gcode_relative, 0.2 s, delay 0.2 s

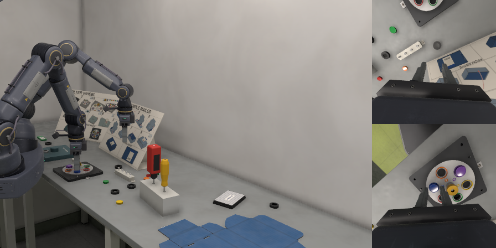R 315 78 47, 0 -1 -100, 0 100 -1, 30. L 531 151 152, 0 0 -100, 8 100 0, 41. Base. Camera 443 -1583 651, 21 95 -24, 98 -20 4

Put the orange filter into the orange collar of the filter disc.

T1 G91 G1 X8.3 Y-14.2 Z11.8 A0.0 B0.0 C0.2 S40.8
T2 G91 G1 X18.3 Y-28.9 Z-8.2 A-0.1 B0.1 C-2.7 S40.7
